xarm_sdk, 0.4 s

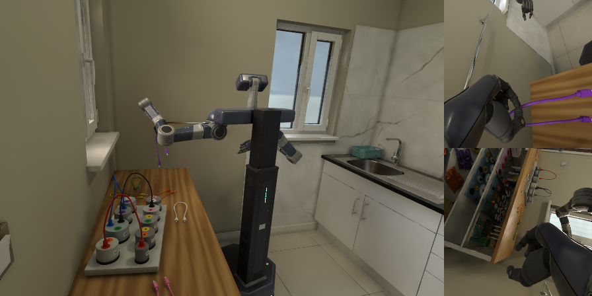R 347 -160 981, 60 58 -54, -70 72 0, 19, tips 15 23 124, 15 70 125, 7 43 74, -10 40 66, -21 39 60. L 422 445 1135, 19 3 -98, -19 98 -1, 0, tips 18 -39 107, 19 -53 109, 6 -45 62, -10 -43 56, -22 -42 51. Base. Camera -1179 935 1504, 82 -50 -26, -51 -86 6
right.set_servo_cartesian([346.5, -160.5, 981.4, -179.8, 57.0, -135.8])
right.set_gripper_position(164)
right.move_thumb(15.1, 23.1, 124.1)
right.move_index(15.1, 70.5, 125.4)
right.move_middle(6.7, 43.0, 74.1)
right.move_ring(-9.9, 40.1, 66.2)
right.move_little(-21.1, 39.3, 59.6)
left.set_servo_cartesian([422.3, 444.7, 1135.4, -179.6, 11.3, -169.0])
left.set_gripper_position(0)
left.move_thumb(17.7, -39.2, 107.1)
left.move_index(18.9, -53.0, 108.7)
left.move_middle(6.5, -45.1, 62.5)
left.move_ring(-10.5, -43.2, 55.7)
left.move_little(-22.2, -42.0, 50.9)
base.move(0.0, 0.0, 0.0)

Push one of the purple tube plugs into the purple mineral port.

right.set_servo_cartesian([346.7, -160.8, 981.3, -179.8, 57.0, -135.8])
right.set_gripper_position(165)
right.move_thumb(14.9, 23.3, 124.1)
right.move_index(15.1, 70.1, 125.4)
right.move_middle(6.5, 43.4, 73.6)
right.move_ring(-9.9, 40.0, 66.0)
right.move_little(-21.6, 39.4, 59.1)
left.set_servo_cartesian([407.8, 354.3, 1155.9, -179.4, 13.3, -195.6])
left.move_thumb(21.6, -65.7, 85.9)
left.move_index(24.9, -27.8, 87.2)
left.move_middle(6.5, -44.3, 63.1)
left.move_ring(-10.7, -43.4, 55.5)
left.move_little(-21.7, -42.0, 51.0)
